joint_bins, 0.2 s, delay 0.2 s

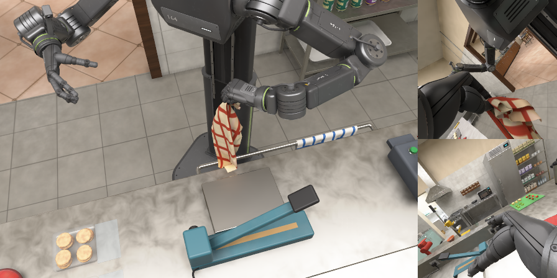R joints 37 39 -18 119 86 -62 61, 476 -69 1342, -23 91 -35, 97 24 -3, 81, tips 13 -10 103, 18 89 104, 3 90 105, -11 90 102, -24 88 86. L joints -40 54 29 138 -55 69 105, 251 190 1184, 5 -55 -83, 4 83 -55, 0, tips 12 -32 105, 14 -44 106, 6 -37 57, -8 -35 50, -18 -33 45. Torso joints 930. Camera 813 499 1918, -47 -32 -82, -50 86 -5

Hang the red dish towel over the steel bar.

128 128 128 128 128 128 128 255 128 128 128 128 128 128 128 128 128 128 128 128 128 128 128 118 124 135 124 116 120 127 0 128 127 128 128 129 127 128 128 127 128 128 127 128 127 127 128
